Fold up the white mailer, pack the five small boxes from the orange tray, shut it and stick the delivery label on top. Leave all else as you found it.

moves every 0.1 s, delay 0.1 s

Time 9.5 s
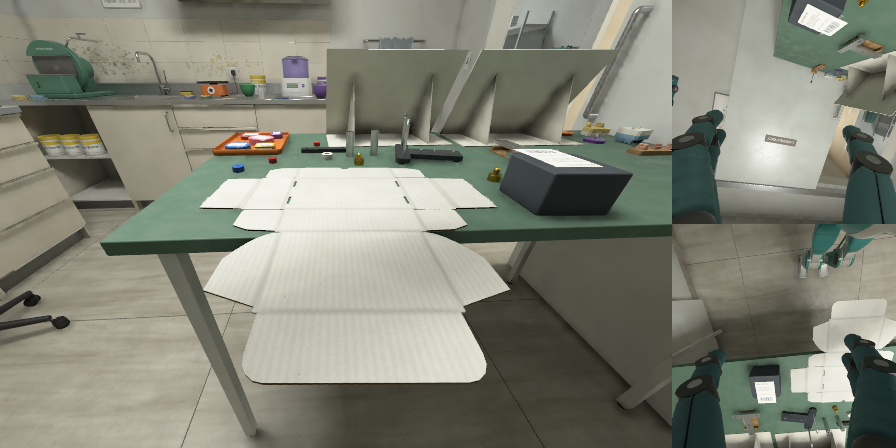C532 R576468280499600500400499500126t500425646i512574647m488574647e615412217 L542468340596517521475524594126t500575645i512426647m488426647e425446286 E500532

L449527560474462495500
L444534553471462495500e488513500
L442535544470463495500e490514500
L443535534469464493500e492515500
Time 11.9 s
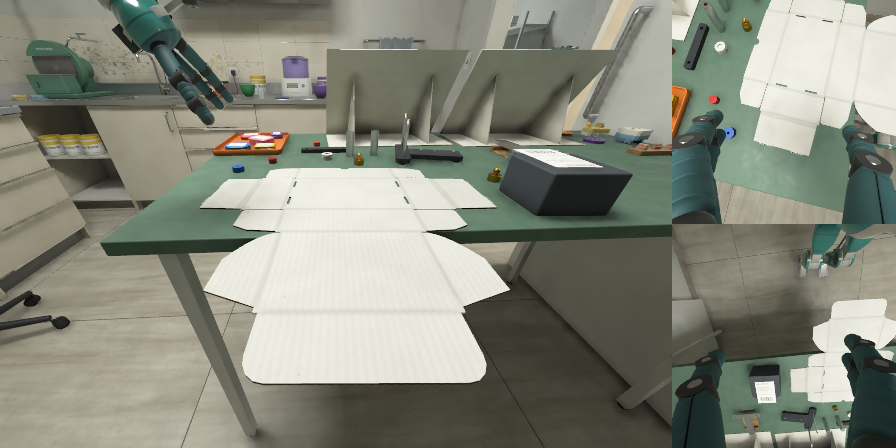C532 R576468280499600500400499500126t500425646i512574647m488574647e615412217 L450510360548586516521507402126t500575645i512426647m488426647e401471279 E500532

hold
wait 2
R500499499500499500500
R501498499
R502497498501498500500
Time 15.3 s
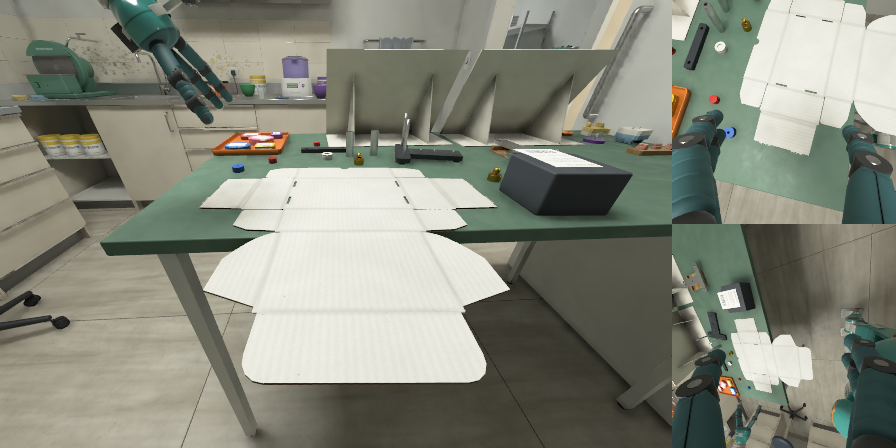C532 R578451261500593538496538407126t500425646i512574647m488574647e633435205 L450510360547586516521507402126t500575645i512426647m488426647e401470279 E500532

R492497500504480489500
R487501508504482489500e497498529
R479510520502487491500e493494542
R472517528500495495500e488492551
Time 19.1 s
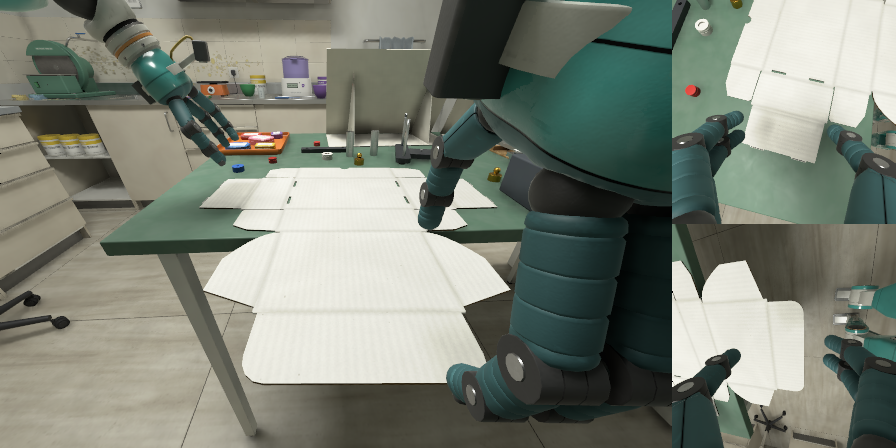C532 R517526277500597525499525403090t500443646i512551647m488551647e590464283 L450527359548586516521506402090t500557646i512449647m488449647e401479278 E500532

R500500499t500508500i500495500m500495500 L500500500t500499500i500504500m500504500
Rt500508500i500496497m500496497 Li500501500m500501500
Rt500509497i500498498m500499498 Lt500501500
Rt500499500i500497499m500497499 Lt500489500i500507500m500507500
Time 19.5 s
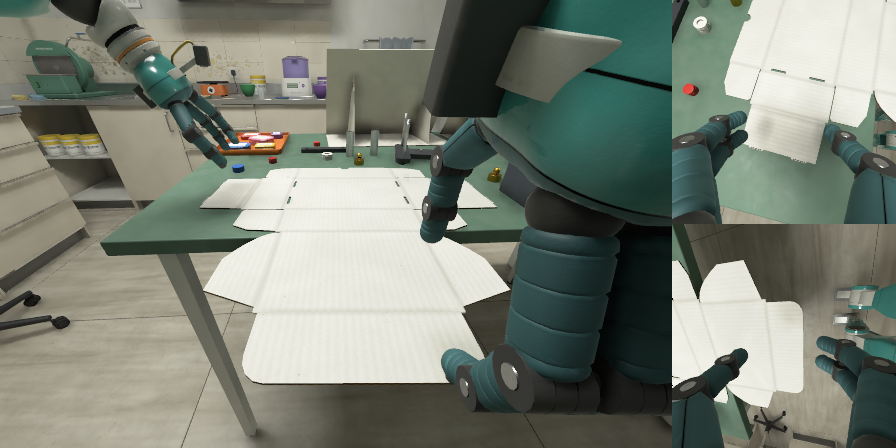C532 R517527276500597526499526403073t500452646i512542644m488542644e590465283 L450528359548586516521507402086t500554646i512451647m488451647e401480278 E500532

Rt500506501i500492498m500492498 Lt500498500i500499500m500499500
Rt500503498i500501500m500501500 L500503500t500498500
Rt500510499i500496499m500496499 L500512500
Rt500514497i500494499m500494499 L500521500t500501499
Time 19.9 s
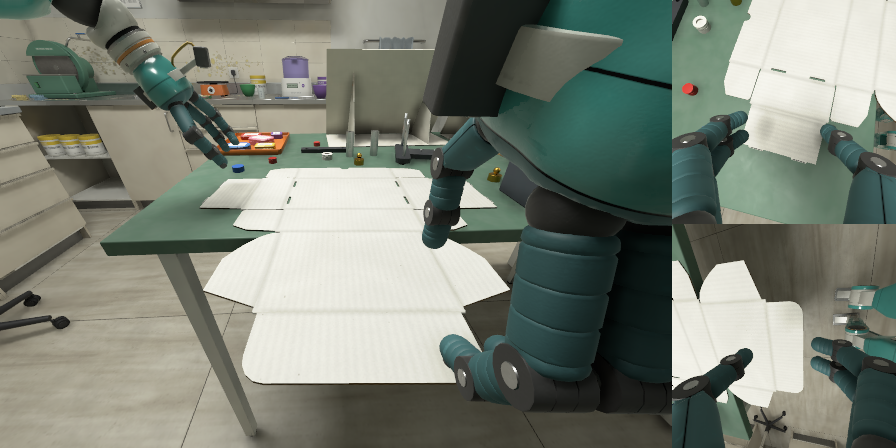C532 R517527276500597526500526403063t500457645i512537642m488537642e590465283 L450528359548586516521507402080t500550646i512452647m488452647e401480278 E500532

Rt500498499i500502499m500502499 L500525500500501501500
Rt500497500i500503500m500503500 L500526501
Rt500492499i500506500m500506500 L500524501
Rt500497498 L500521500
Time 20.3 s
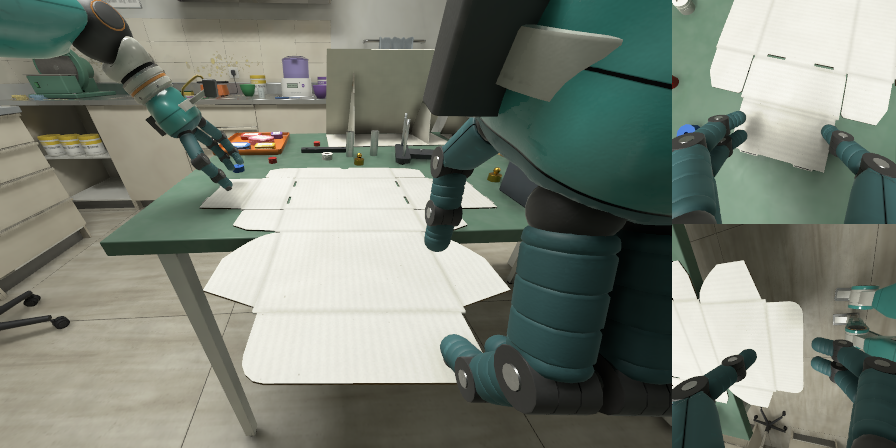C532 R517527276500597525499525403061t500460643i512538642m488538642e590465283 L450540360548586516520507402083t500551645i512451647m488451647e403485278 E500532

L500511500
L500503500
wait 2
L500501500
L500503500
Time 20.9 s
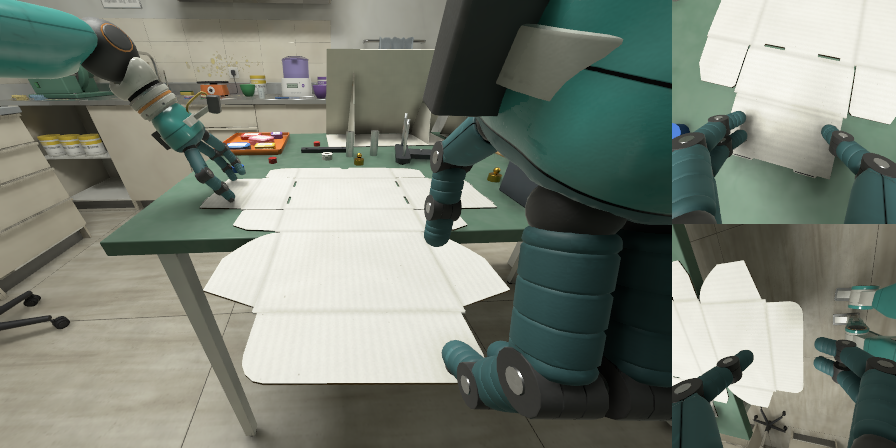C532 R517527276500597526500526403065t500458641i512540642m488540642e590465283 L450544360548586516520507402083t500551645i512451647m488451647e404488278 E500532

L500505500
L500506500
L500500500
hold
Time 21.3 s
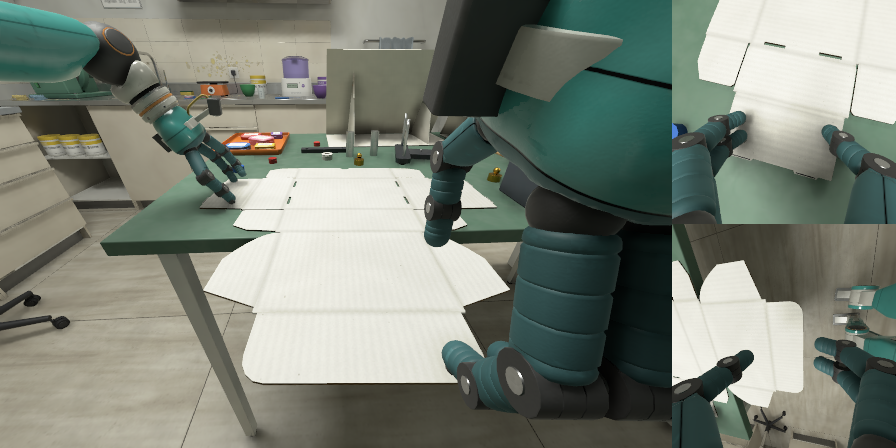C532 R517527276500597526500526403064t500458641i512540642m488540642e590465283 L450545360548586516520507402083t500551645i512451647m488451647e405488278 E500532

hold
hold
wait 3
L500503500t500499501
L500506500
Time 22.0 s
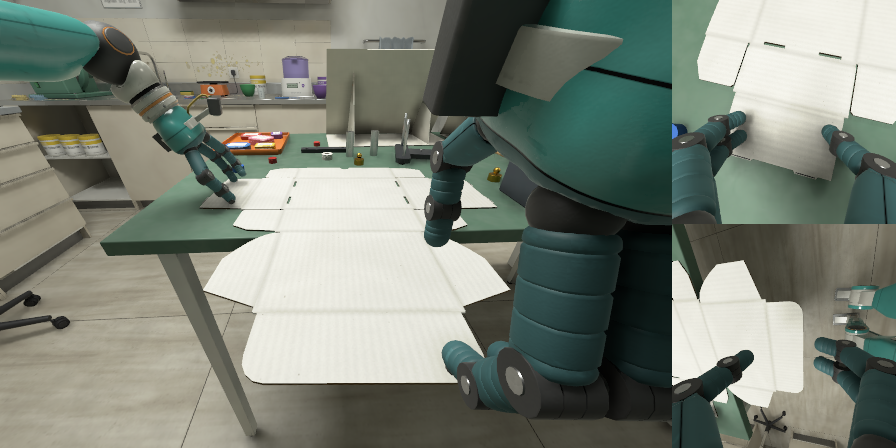C532 R517527276500597526500526403064t500458641i512540642m488540642e590465283 L450545360548586516520507402083t500551645i512451647m488450647e404488278 E500532

L500509500
L500512500
L500514500
L500516499
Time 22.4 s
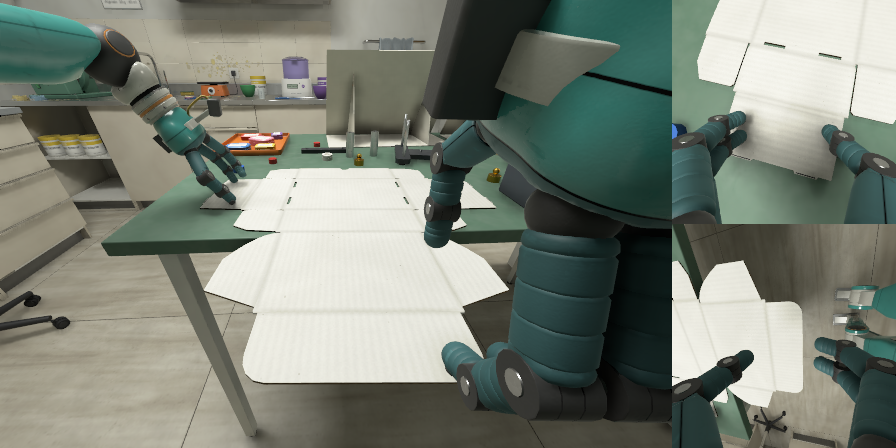C532 R517527276500597526500526403064t500458641i512540642m488540642e590465283 L450545360548586515520506402084t500551646i512451647m488450647e406488278 E500532

hold
Lm500501500
L500516500
hold
Lt500498501
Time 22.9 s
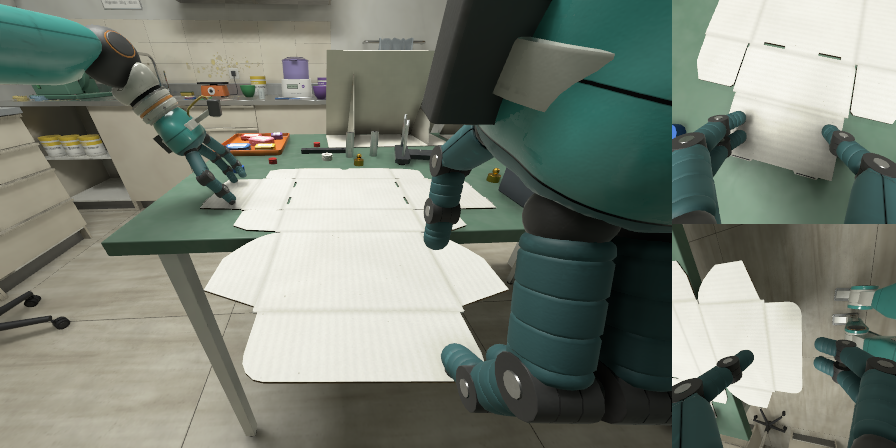C531 R517527276500597525499525403064t500458641i512540642m488540642e590465283 L450545360549586515520506402084t500551645i512451647m488450646e406489279 E500532

R500501502 L500517499
R499510503501500500500 L500518499
R499521503
R499531504502500500500 Lm500502501
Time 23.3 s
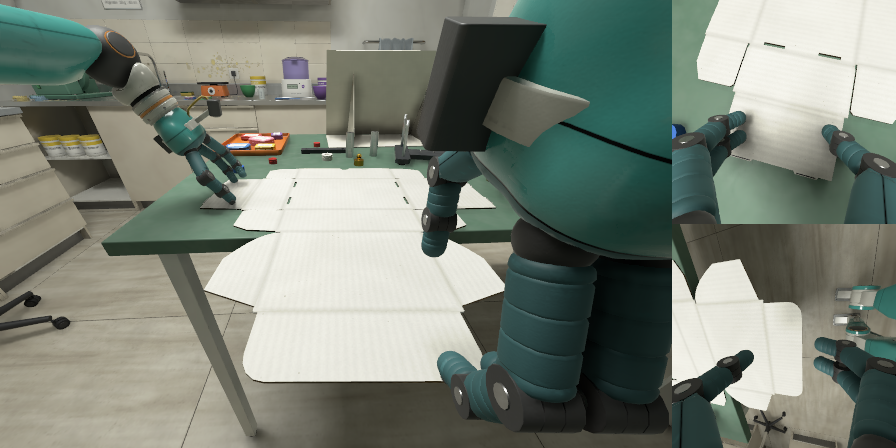C531 R517530277500597526500526403065t500458641i512540642m488540642e589467284 L450545360549586515520506402084t500551645i512451647m488450646e406489279 E500532

R499537505503499500500
R499538505503499500500
R499534507503500500500
R499522512503500500500
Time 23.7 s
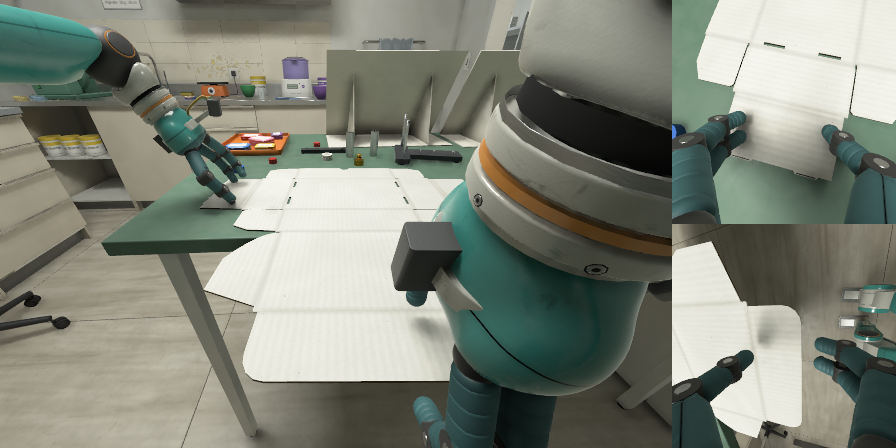C531 R517546278500596530500530404065t500458641i512540642m488540642e588477283 L450545360549586515520506402084t500551645i512451647m488450646e406489279 E500532

R500507517 Lt500497501
R500497518501500500500 Lm500503502
R500491515t500502497i500498497m500498497
R499485509501500500500t500502500i500498500m500498500
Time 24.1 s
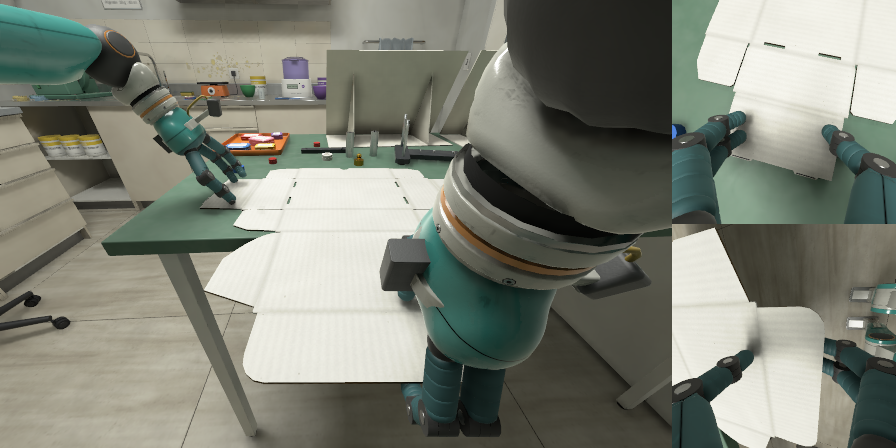C531 R517549284500595532500532405065t500458641i512540642m488540642e589480283 L450545360549586515520506402084t500551645i512451647m488450646e406489279 E500532

R499480506t500506500i500495500m500495500 L500519499
R500475505t500510500i500493501m500493501
R500470507t500508499i500494500m500494500
R499468509499500500500t500509498i500493499m500493499 Lt500496501
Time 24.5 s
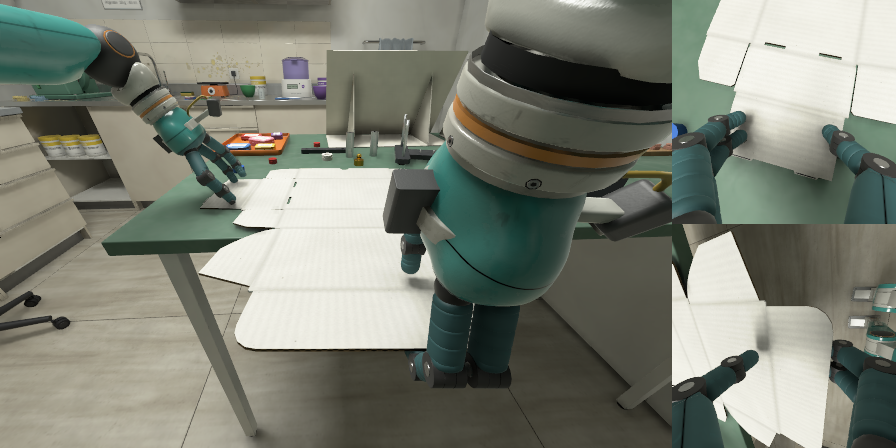C531 R517539286500594533500533406052t500466640i512535641m488535641e590474283 L450545360549586516520506402084t500551645i512451647m488450647e405489279 E500532

R499467511498500500500t500504499i500496499m500496499
R500465515497500500500t500504499i500496499m500496499
R500464519496500500500t500503499i500497499m500496499 Lm500502500
R499462524495500500500t500503498i500496498m500496498
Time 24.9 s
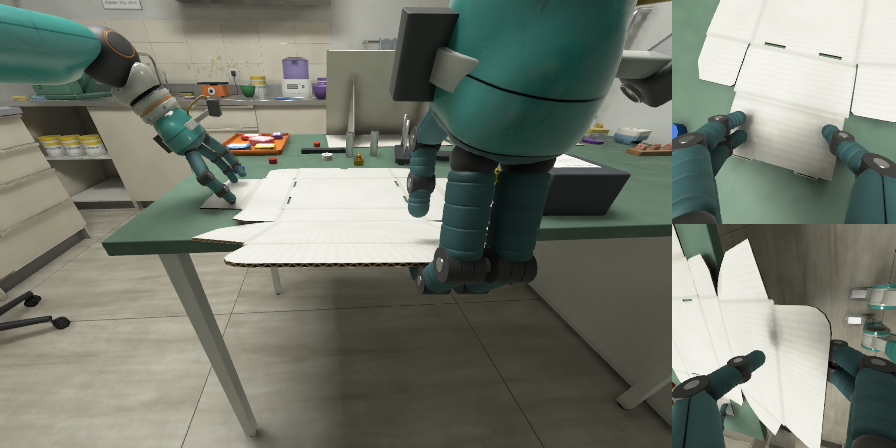C531 R517524290500595530500530405043t500472639i512531641m488532641e591463283 L450545360549586516520506402084t500551645i512451647m488450647e405489279 E500532

R499461530496500500500i500497499 Lt500495501
R499463535497500500500m500497499 L500520499
R500466538497500500500
R500468540
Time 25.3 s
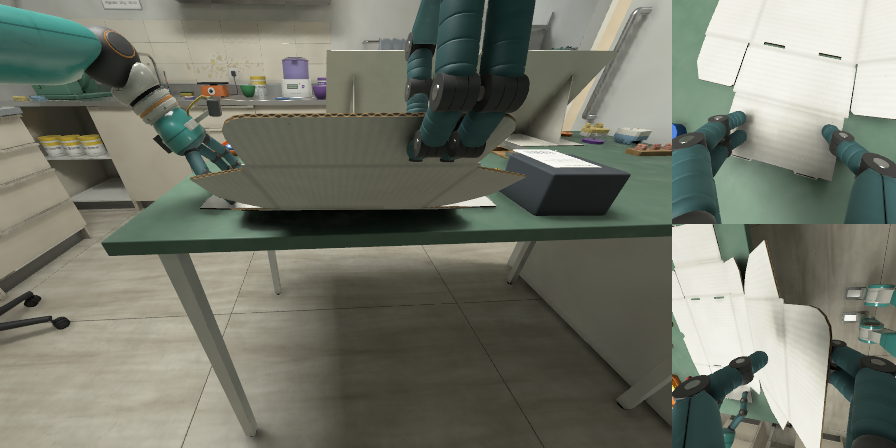C531 R516507302500597524501524403038t500475637i512529640m488530639e592454281 L450545360549586515520506402084t500551645i512451647m488450646e406489279 E500532

R499470542499500500500 Lm500503501
R499474544i500498499
R499479546m500498499
R500482548501501500500
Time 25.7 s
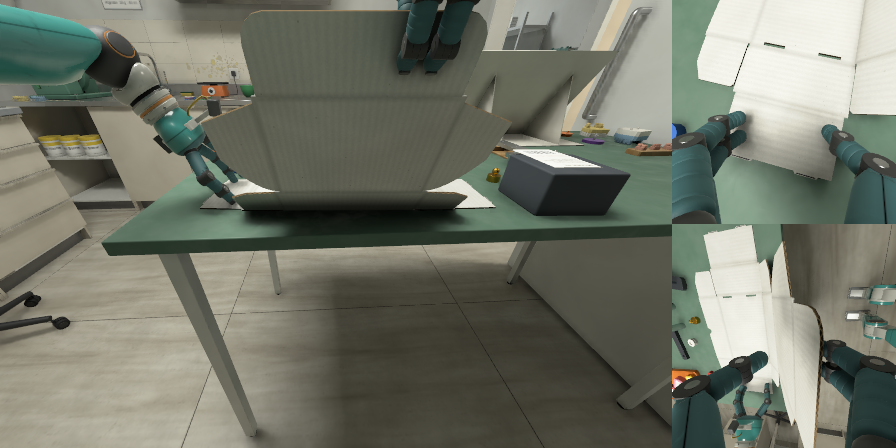C531 R516494320500598521501521402037t500475637i512529639m488529639e588449282 L450545360549586515520506402083t500551645i512451647m488450646e406489279 E500532

R500484549503500500500e481492505 Lm500504501
R500486550504500500500e479492505
R500487550504500500500e476494505 Lt500495501
R500493550507500500500t500500499i500499499
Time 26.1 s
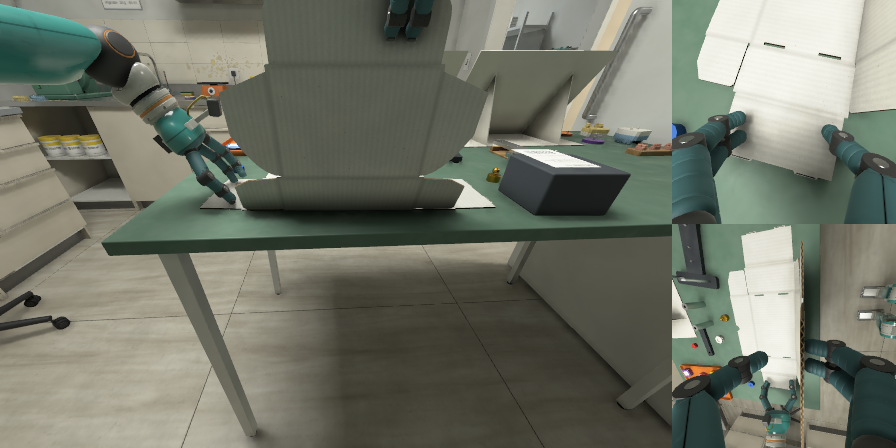C531 R516487340500597524500524403037t500475637i512528639m488528639e580446285 L450545360549586515520506402084t500551645i512451647m488450646e406489279 E500532

R500497551512500500500m500499499
R500501551513501500500i500499498
R500502549514501500500t500499499m500500498
R499505544516500500500t500495500i500503499m500503499 Lm500504501
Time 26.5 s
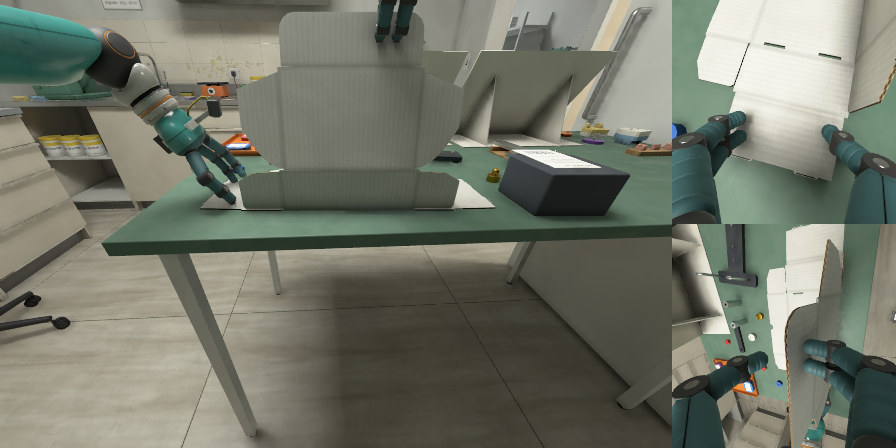C531 R516486361500592538500538408036t500475636i512528638m488528638e570447287 L450545360549586515520506402084t500551645i512451647m488450647e406489279 E500532

R500510540518500500500t500492501i500506500m500505500 Lt500494501
R500513538519500500500t500493500i500505499m500505499
R499517537519500500500t500496499i500502498m500502498e502513502
R499522536519500500500t500500497i500499497m500499497 Lm500505501
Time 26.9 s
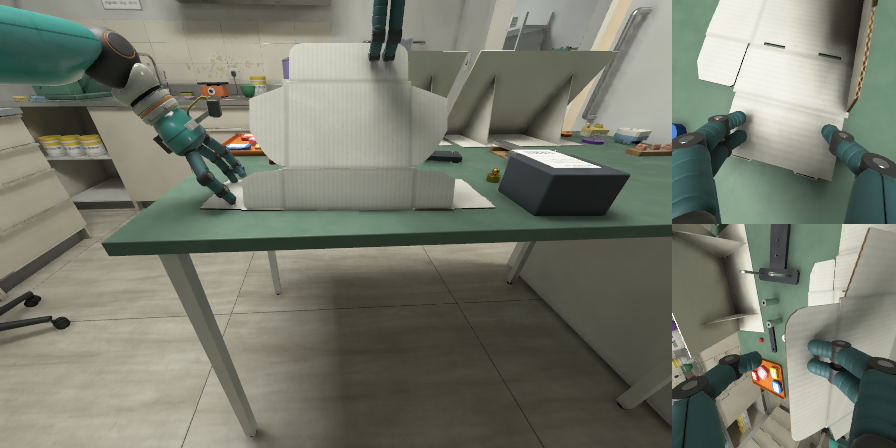C531 R516489378500579561500561421047t500468636i512532637m488533637e568452288 L450545360549586515520506402083t500551645i512451647m488450647e406489279 E500532

R499527535519500500500t500502497i500498497m500498497
R500533534518500500500t500503498i500497498m500497498
R500531528514500500500t500503498m500498498
R499505505501500500500i500498499m500498499
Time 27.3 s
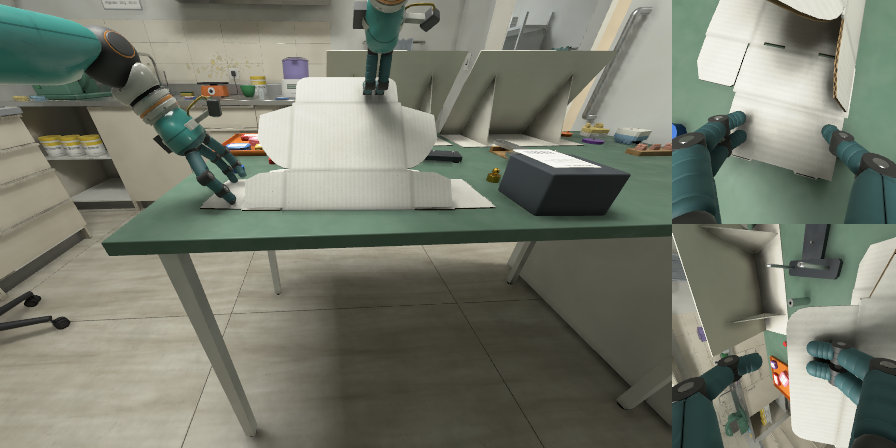C531 R516500393500560580500580440043t500470632i512530633m488530633e566461289 L450545360549586515520506402083t500551645i512451647m488450647e406489279 E500532

R500476481488500500500t500502499i500499499m500498499
R500466465481500500500t500507495i500493495m500493495 L500520499
R500475457476500500500t500506496i500494496m500494496
R499483454475500500500t500508495i500492496m500492496 L500521499
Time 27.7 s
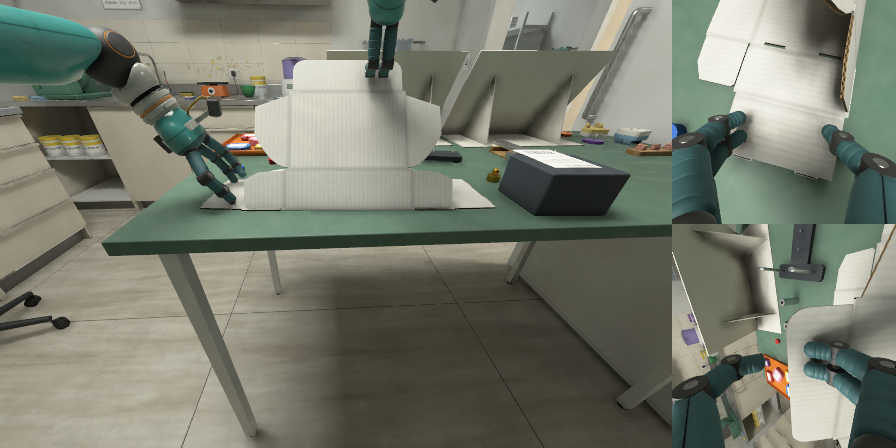C531 R516491383500573569500569427034t500475629i512526630m488526630e568456289 L450545360549586515520506402084t500551646i512451647m488450647e406489279 E500532

R499487453475500500500t500506498 Lt500493501
R499493451476500500500t500505499i500495499m500495499e504484496
R499497449477499500500t500502500i500498500m500497500e507488496
R500501449480499500500t500499501i500499501m500499501e511493497
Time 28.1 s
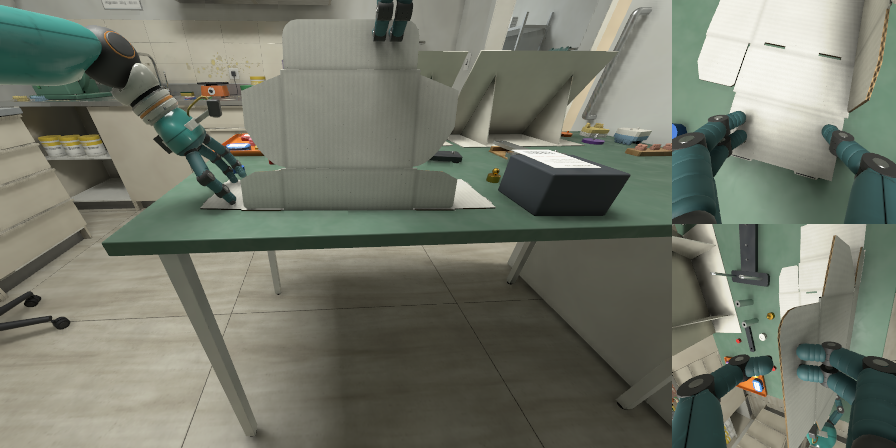C531 R516487363500590544500544410022t500481626i512520628m488520628e571448287 L450545360549586515520506402084t500551646i512451647m488450647e406489279 E500532

R499504449483500500500t500499501m500499501
R500507452487500499500t500501501i500498501m500498501
R500508456490500499500t500503500i500497500m500497500
R499508467492500500500t500504499i500496500m500497500 Lt500492500
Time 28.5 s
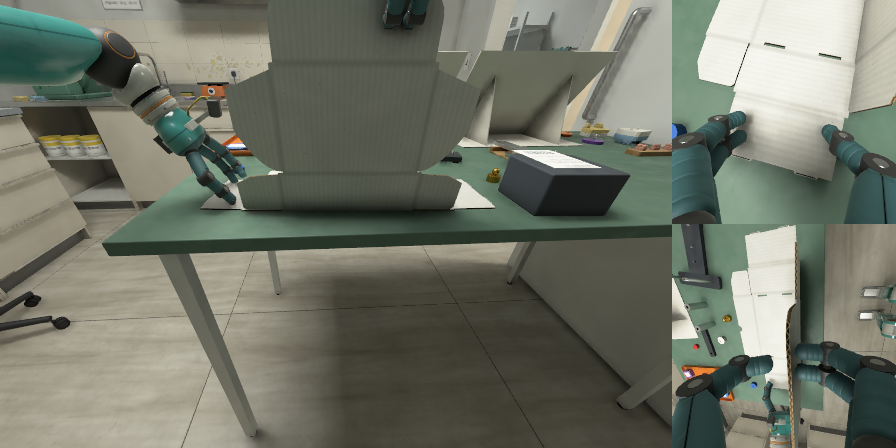C531 R516488338500598521500521402020t500481628i512518629m488518629e577446285 L450545360549586515520506402084t500551646i512451647m488450647e406489279 E500532

R499508479493500500500t500504499i500496499m500496499 Lm500505500
R500507484493500500500t500504499i500496499m500496499
R500506486494500500500t500504499i500496499m500496499 Lm500506501
R500504492t500501503i500498502m500498502 Lm500506501
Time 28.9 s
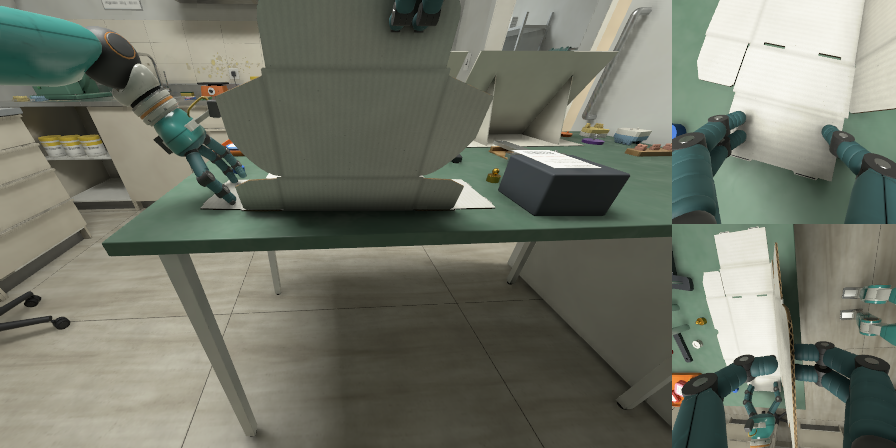C531 R516491327500599513500513401011t500486627i512514628m488514628e581448284 L450545360549586515520506402084t500551645i512451647m488450646e406489279 E500532

R499503499t500501503i500498502m500498502 Lt500492501
Rt500502502i500498502m500498502
Rt500503501i500496501m500496501 Lm500507501
Rt500504500i500496500m500496500
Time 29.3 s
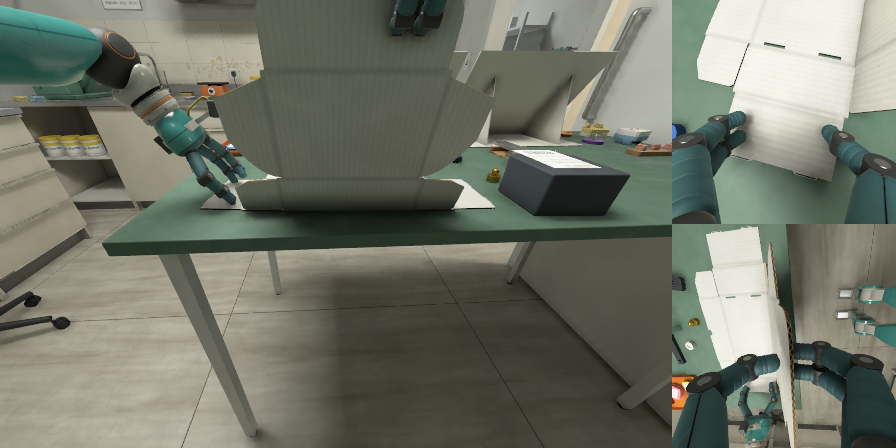C531 R516491326500599511500511401007t500488629i512512630m488512630e582448284 L450545360549586515520506402083t500551645i512451647m488450646e406489279 E500532

Rt500504500i500495500m500495500 Lt500492502
R500502504t500504500i500495500m500495500
R499503505t500500499i500499500m500499500
Rt500503497i500497498m500497498
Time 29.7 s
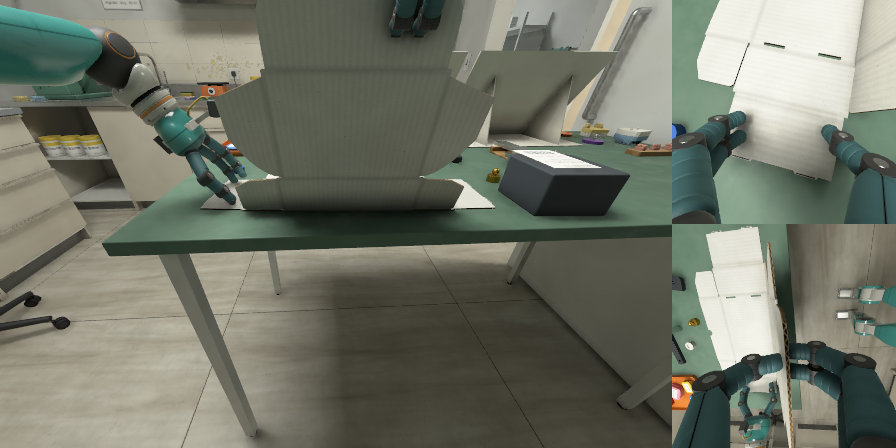C531 R516491326500599511500511401000t500491630i512508631m488508631e582448284 L450545360549586515520506402083t500551646i512451647m488450646e406489279 E500532

Rt500506495i500495496m500495496 Lm500508502
Rt500508495i500494496m500494496
Rt500508495i500493496m500493496
Rt500508496
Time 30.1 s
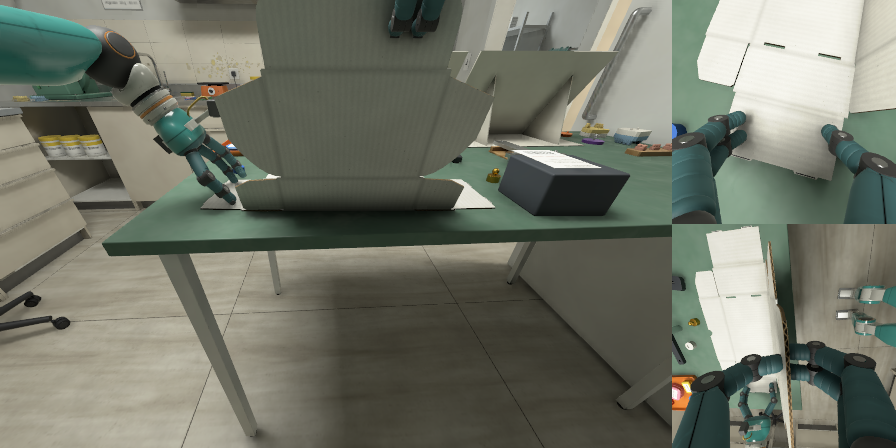C531 R516492326500599511500511401000t500491628i512507630m488508630e581449284 L450545360549586515520506402083t500551646i512451647m488450647e406489279 E500532

R501502502 L502521499
R503502501 L504521497 B502502501
R505502499 L507522496t500492500m500508500 B504504502
R506502498499501500500e508497497 L508522495 B505505502
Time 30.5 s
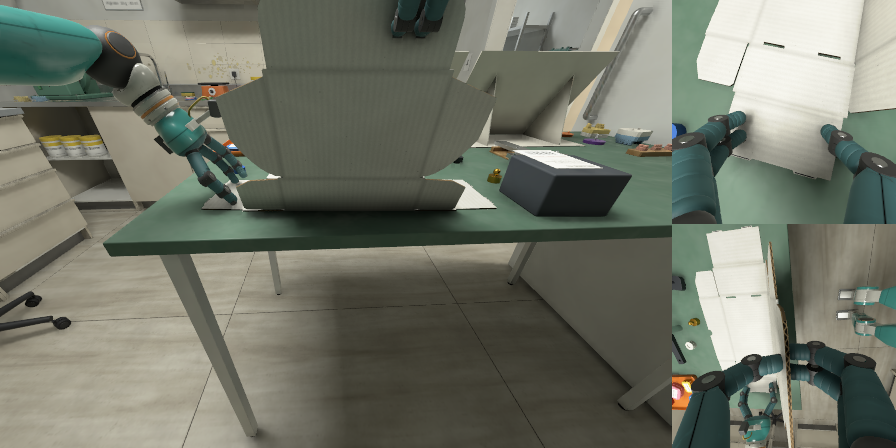C531 R517492326500599511500511401000t500492628i512507630m488508630e583449284 L451545360549586515520506402083t500550646i512451647m488449647e406489279 E500532

R508502496 L510522494500501502500 B506505503
R510502494499501500500 L512521492 B508507504
R512502493 L514521491500501501500 B509508504
R512502493499501500500 L515521491t500493501 B510509504
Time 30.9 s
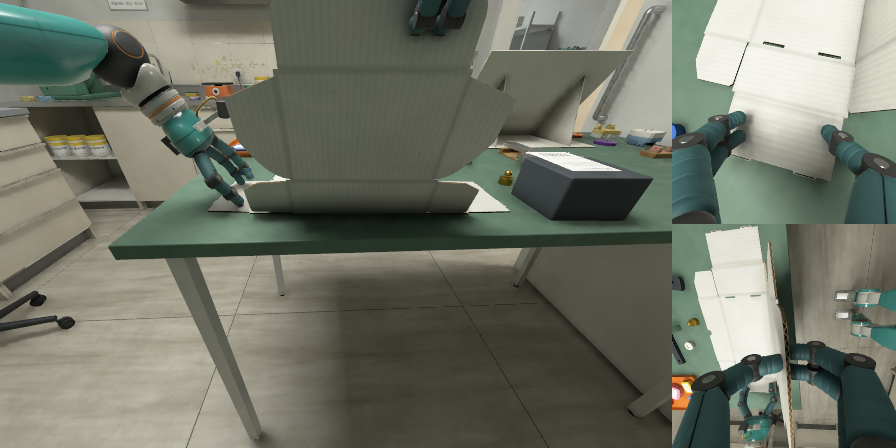C531 R521491322500599511499511401000t500492628i512507630m488508630e587448282 L455545357548586515519506402083t500550645i512451647m488449646e405489278 E500532

R513502491 L516521490500501501500m500509501 B511509505
R515502491499501500500 L518521490 B511510505
R516502491499502500500 L518521489500501502500 B511510505
R515502490 L519521488500501501500 B512511505
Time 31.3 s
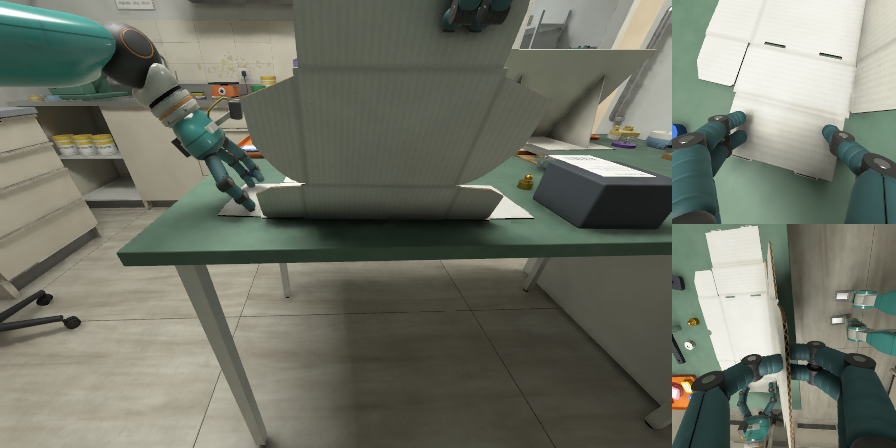C531 R527491317500599511498511401000t500492628i512507630m488508630e594448279 L461545353549586514518506402084t500552645i512451647m488451646e404490277 E500532

R515502489499501500500 L519521488500501501500 B512511506
R515502490499501500500 L519521489500501501500 B511510506
R514502490499501500500 L518521489500501501500 B511510505
R514502491499501500500 L517521489500501501500t500491502 B510509505
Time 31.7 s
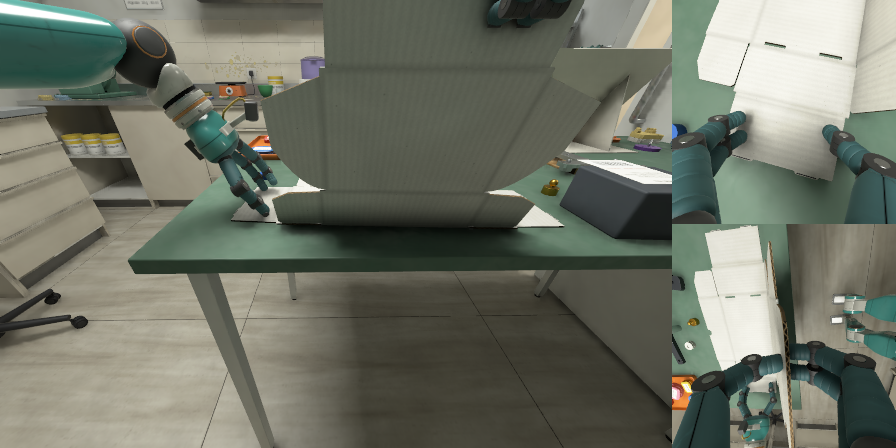C531 R533491312500599511496511401000t500492628i512507630m488508630e601448275 L468545349549586513516506401084t500552645i512451647m488451646e403491277 E500532

R512502493499502500500 L516521490500501501500 B509509504
R511502493 L515521491500501501500e502507499 B509508504
R510502494 L513521491 B508507504
R508502496e507496493 L511522493 B506505503
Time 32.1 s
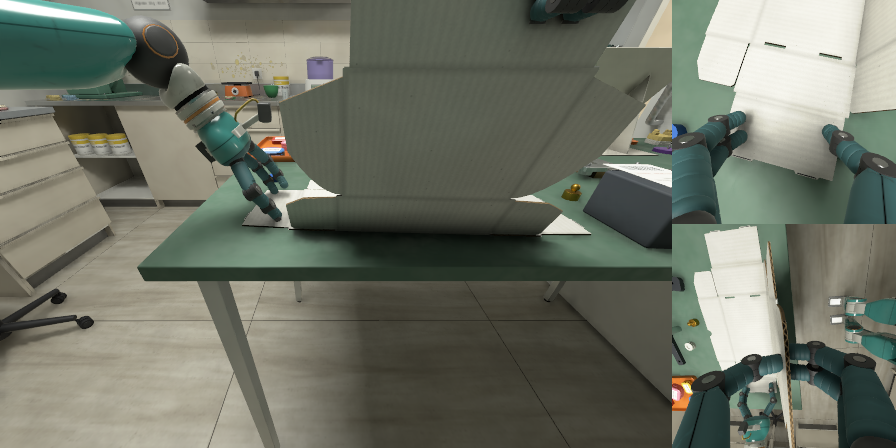C531 R539491307500599511494511401000t500492628i512507630m488508630e607448271 L475545345549586512514506401084t500552646i512451647m488451646e404491277 E500532

R506502497 L509522494m500507502 B505504502
R504502498 L507522495501500501500t500490501 B503503501
R503502501499501500500 L506522497
R501502502
